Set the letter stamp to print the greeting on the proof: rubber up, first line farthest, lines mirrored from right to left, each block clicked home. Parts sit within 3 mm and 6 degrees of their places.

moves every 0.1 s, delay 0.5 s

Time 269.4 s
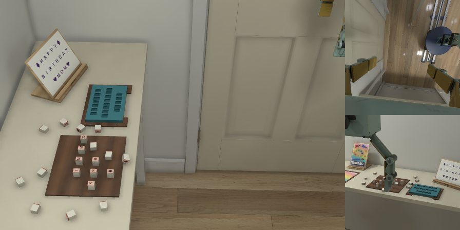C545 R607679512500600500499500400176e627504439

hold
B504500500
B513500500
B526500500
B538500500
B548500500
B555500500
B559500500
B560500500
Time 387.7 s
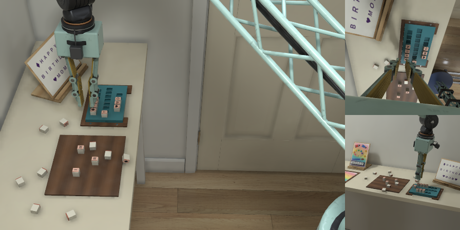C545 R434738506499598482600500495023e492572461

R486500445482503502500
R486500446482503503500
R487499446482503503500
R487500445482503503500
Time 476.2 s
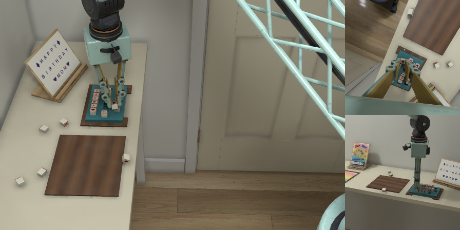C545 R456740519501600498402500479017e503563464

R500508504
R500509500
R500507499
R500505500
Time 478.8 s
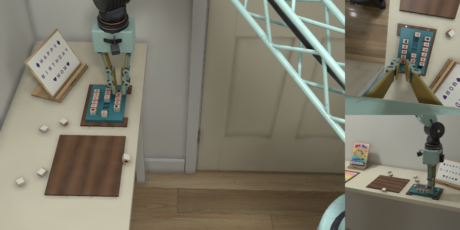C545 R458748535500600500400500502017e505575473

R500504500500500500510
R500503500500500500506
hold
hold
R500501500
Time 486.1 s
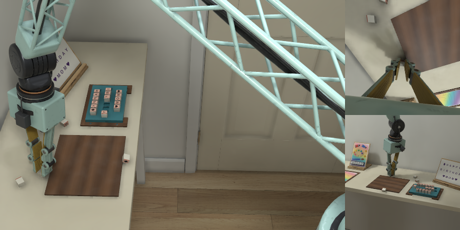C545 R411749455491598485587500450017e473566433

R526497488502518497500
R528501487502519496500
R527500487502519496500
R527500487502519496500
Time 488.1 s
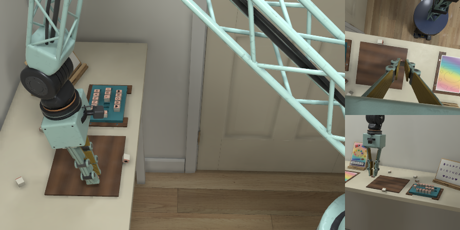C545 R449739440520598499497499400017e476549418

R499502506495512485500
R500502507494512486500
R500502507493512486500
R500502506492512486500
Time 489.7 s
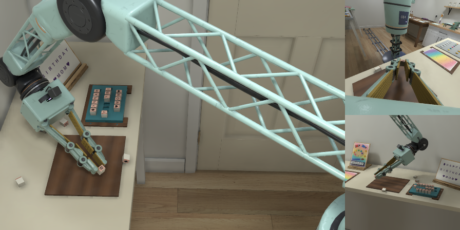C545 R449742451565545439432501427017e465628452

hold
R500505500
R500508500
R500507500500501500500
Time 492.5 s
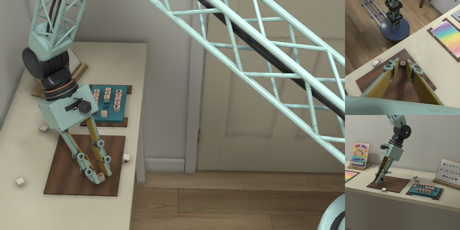C545 R451749449529591470429500429027e476568439

R500499499508500508500
R499501499504500504500
R500502500
hold
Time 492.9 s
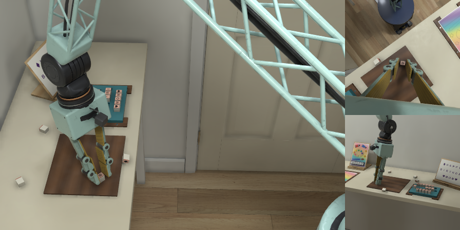C545 R452749449509599490429500429027e481554432

hold
hold
R498501501
R497501502
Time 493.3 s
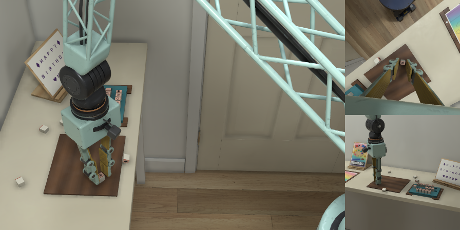C545 R452748448499600500429499429027e482551429

R497500502500501500500
hold
R499500501
R500500501500500500482
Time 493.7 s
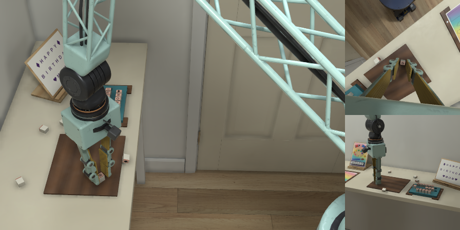C545 R452749448499600500429500429027e482551429

R500500500
hold
hold
hold
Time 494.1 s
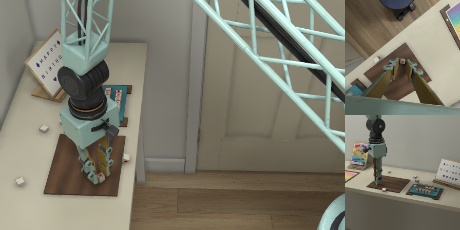C545 R451749449500600500429500430027e481552430

hold
R500499500
R500493500
R500486502
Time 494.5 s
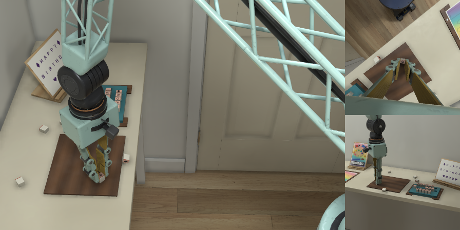C545 R451749449500600500429500430017e481552430

R500481512500503500500
R499480525500506499500
R499487540499510499500
R498495551500512500500
R498501557500513501500
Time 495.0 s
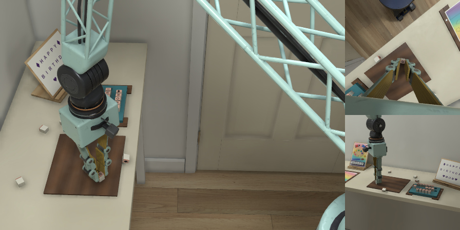C545 R451747449499600500429500430017e482551429

R498501556501514500500
R499501556502514500500
R498500556503513500500
R499501556502513501500
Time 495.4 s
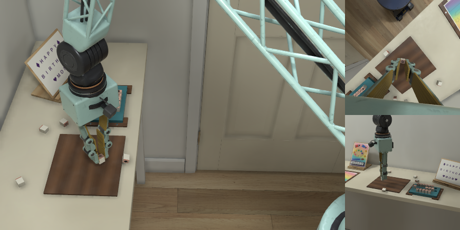C545 R451740465500600499420500440017e489548436

R498500556502514501500
R498501557502514501500
R498501556503513500500
R498501556503513500500
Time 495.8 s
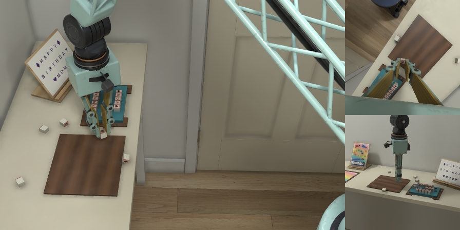C545 R450740489501600498410500457017e494554449

R499500556502514500500
R498500556502514501500
R498502553502512501500
R499504538503509501500
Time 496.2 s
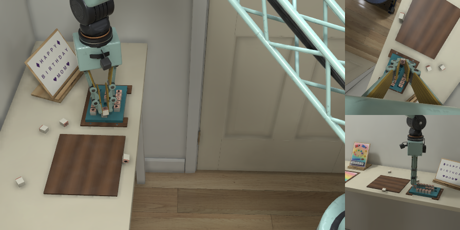C545 R449740510500600498403500474017e498561458

R499505522503505501500
R499507508503502501500
R499509502
R500509499
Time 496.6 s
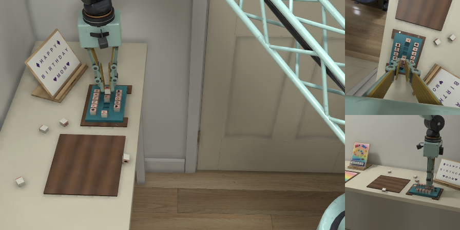C545 R449740534501600498400501494017e501572469

R500507499
R500504500
R500503500
hold
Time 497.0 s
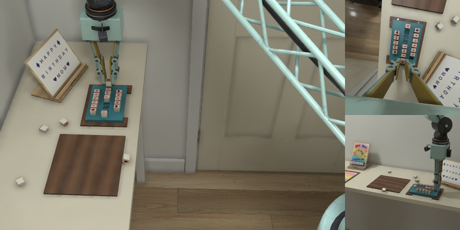C545 R449743542500600500400500501017e503579474

hold
hold
R500502500
R499503500
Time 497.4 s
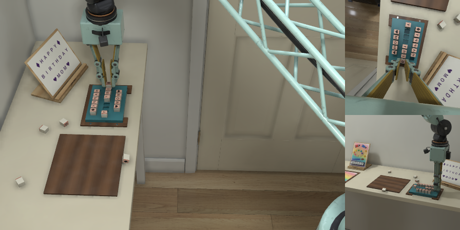C545 R449745542500600500400500501017e502580474

R499504500
R499503500
R500502499
hold
R501501499
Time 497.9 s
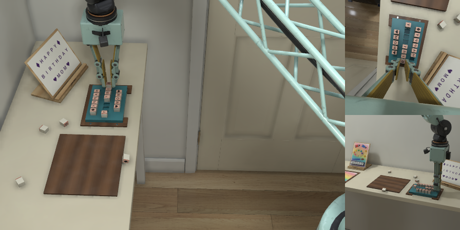C545 R449745542500600500400500501017e502580474

R501501500
R501503500
R500506500
R499510500
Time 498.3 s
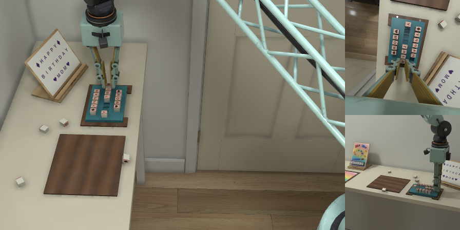C545 R449747542500600500400500501017e502581474

R500512500
R500513499
hold
hold
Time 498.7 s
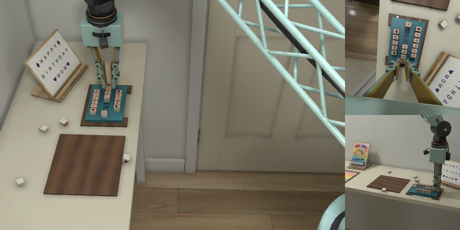C545 R449747542500600500400500501017e502581474

R500508499
R500504499500500500510
R500503499500500500506
hold
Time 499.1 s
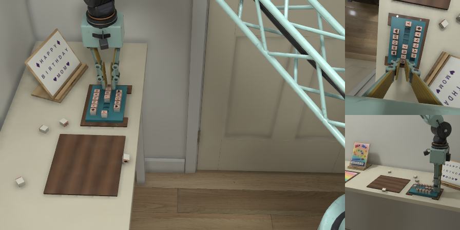C545 R449748542500600500400500501017e502583475

hold
R500499501
R500493501
R500488499
R501483494500497500500
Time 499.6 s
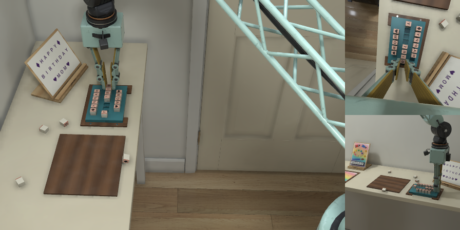C545 R449748542500600500400500501021e502583475

R503482488499492500500
R506488481498487500500
R507495475497484499500
R508500472497482499500
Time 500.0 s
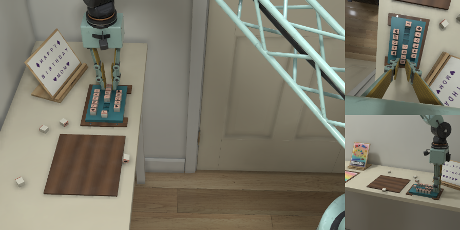C545 R449748542500600500400500501023e502582475

R508500473496482499500
R508499473496482498500
R508500473496482498500
R508500472496482498500
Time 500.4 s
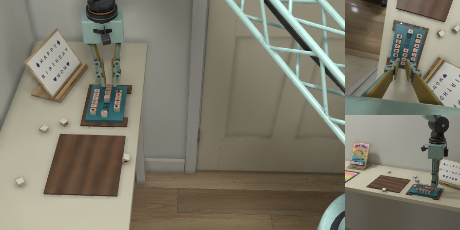C545 R450741537499600499400499490023e503574472

R509499473497482498503
R508499472497482498500
R507500472497482497500
R508500473497483497500
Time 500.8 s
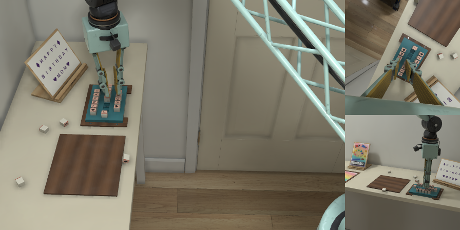C545 R454741524502600495408500461023e502568467

R508500473497483497500
R509500472497482497500
R508500472497482497500
R508499473498482497500
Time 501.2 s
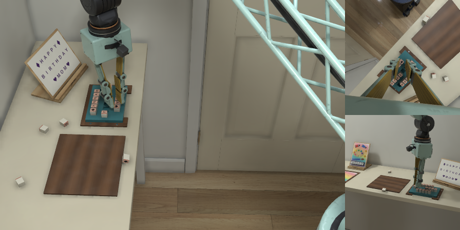C545 R457741512505600493422500437026e501563462

R508499473498482496503
R508499472498482496500
R508500472498482496500
R508500472498483497500
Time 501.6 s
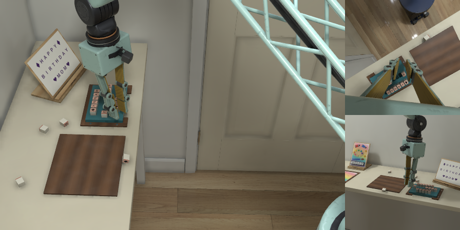C545 R461741500511599492441500419026e498559457

R508500472499483497500
R508499473499482496500
R508499473499482496500
R508501473499482496500
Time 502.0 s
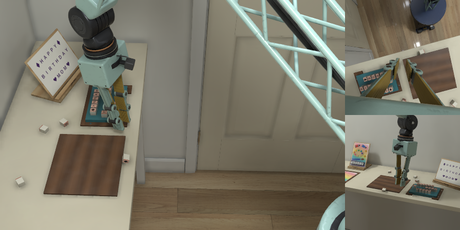C545 R464740488517598494466500406029e494556450

R508502474499484497500
R505505481500489498500
R503508491500494498500
R501509498
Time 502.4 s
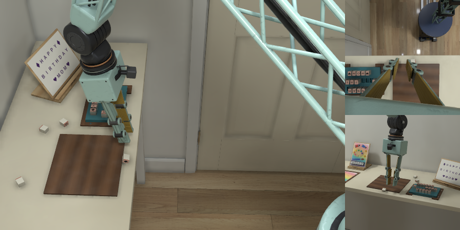C545 R467740476522598499492501400029e490552442

R500506500
R500503500
hold
hold
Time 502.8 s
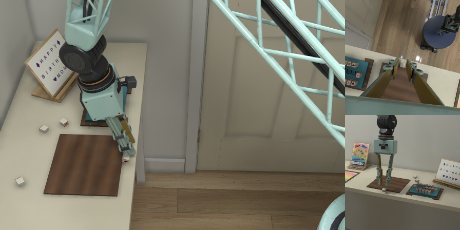C545 R470742467525597504512501401029e486552436

hold
R500499500500504500500
R500500500500508500500
R500500500500513500500
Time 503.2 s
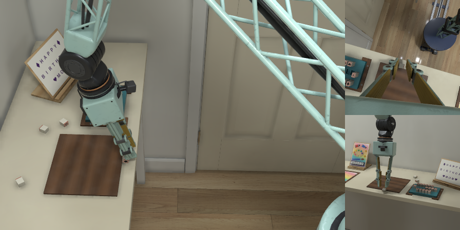C545 R470744467526597504513500401029e485553437

R500500500500516500500
R500499500499518500500
R500500500499519500500
R500500500500519500500
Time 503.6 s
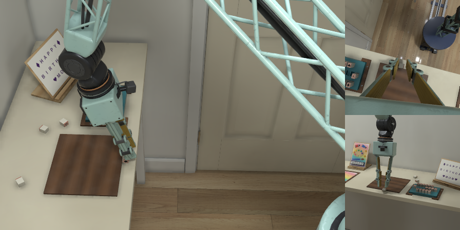C545 R470744467526597503509500400029e485553437

R499500500500519501500
R500500500500519501500
R500500500499519500500
R500500499499518500500
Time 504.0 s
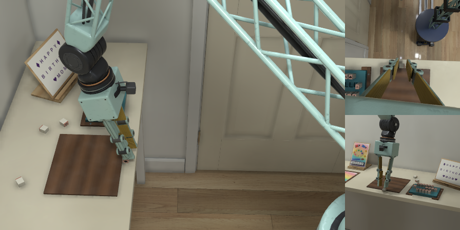C545 R470744467526597495481500402029e487555441

R500500500500518500500
R500500501500519501500
R499500500500519501500
R500500500499519500500
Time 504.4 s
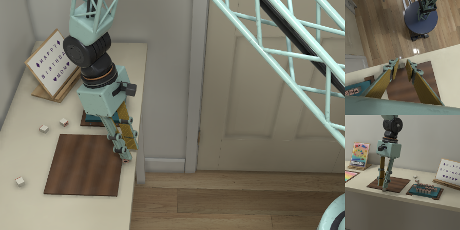C545 R470744467523597490457501410029e489555443

R499499500499519500500
R499500501500519501500
R500500500500518501500
R500500500500518500500
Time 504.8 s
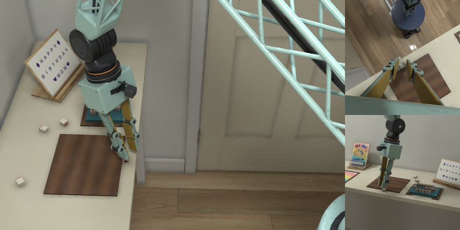C545 R470744467519597483431500427029e492555447

R500499500499519500500
R500499499499519501500
R500500500500519501500
R500500500500518500500
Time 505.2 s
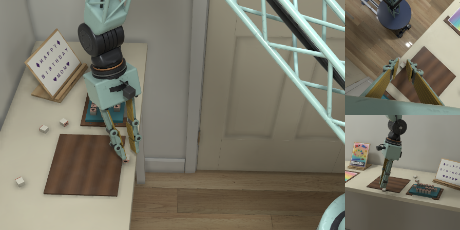C545 R470744467514597479416500446029e494555450

R499499500500518500500
R500499500500519500500
R500500500500519501500
R500500500500519501500
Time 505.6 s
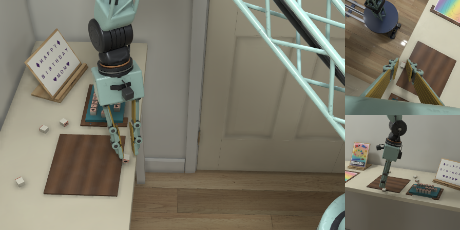C545 R470743467506597475403500475029e498554453

R499500501500518500500
R500500500499518500500
R500500500499519501500
R500499500500519501500
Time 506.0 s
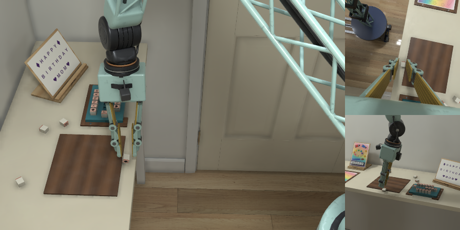C545 R470743467500597475400500500029e501553454

R499499500500518500500
R499500500500518500500
R500500500500519500500
R500499500500519500500
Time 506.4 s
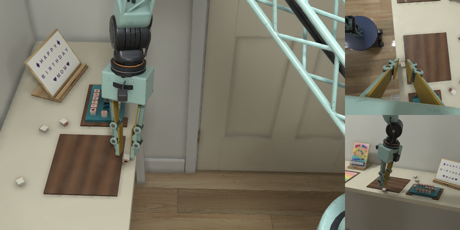C545 R469743467492597476405500531029e504551456

R499499501500518500500
R500500500500518500500
R500500500500519501500
R500500500500519501500
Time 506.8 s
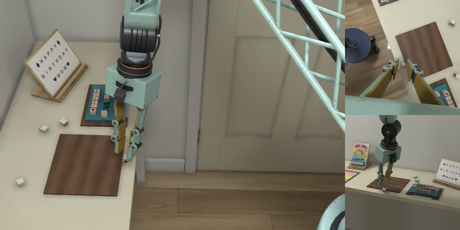C545 R469743466486597479417500556029e506550456

R500500500500519500500
R499500500500518500500
R499500500500518500500
R500499501500518500500
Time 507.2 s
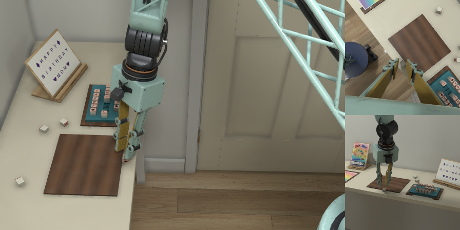C545 R469743467481597483433500575029e507548456

R500499500500519500500
R499499500500519500500
R499500500500518500500
R500500500501514500500
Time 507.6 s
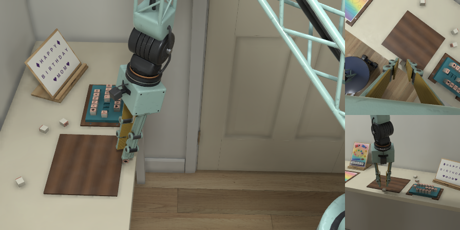C545 R469743467476597490460500592029e507547454

R500500501501510500500
R499502500500505500500
R500503500
R500503500
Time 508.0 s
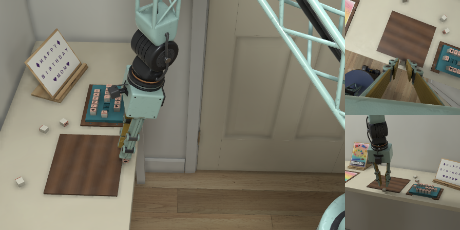C545 R469743467474597496487500599029e506545452

hold
hold
R500510500
R500518500
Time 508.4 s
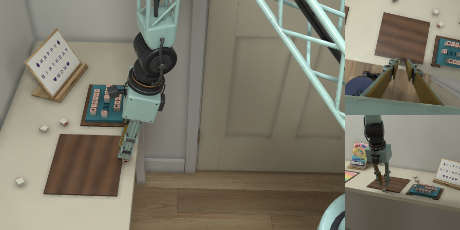C545 R469744467474597499497500600029e505546452

R499519501500499500500
R500511500
R500505500
hold
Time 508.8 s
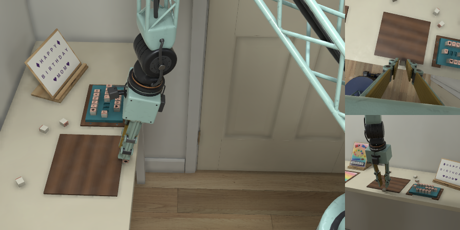C545 R469745467474597499496500600029e504547453

R500501500
R500500500500500500484
hold
hold
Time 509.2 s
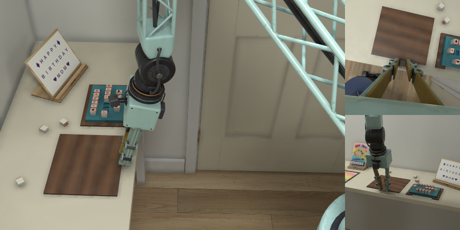C545 R468751467474597499495500600029e502552455

hold
R500499500
R501492500
R501483500
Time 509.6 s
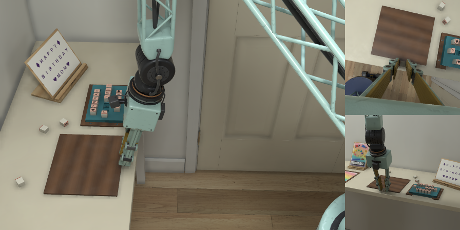C545 R468751467474597499495500600023e502553455

R500472500
R500463500
R501460499
R501461499
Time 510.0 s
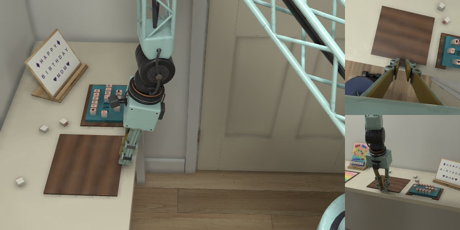C545 R468750467474597499496500600021e503551455

R499465499500500499500
R498468499
R494475499499501498500
R490485499499502497500
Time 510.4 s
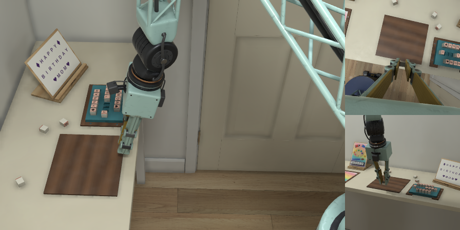C545 R469735467474597499496499600021e509539448

R487493499500502496500
R486496499500502496500
R486498500500502496500
R484499500500502496500
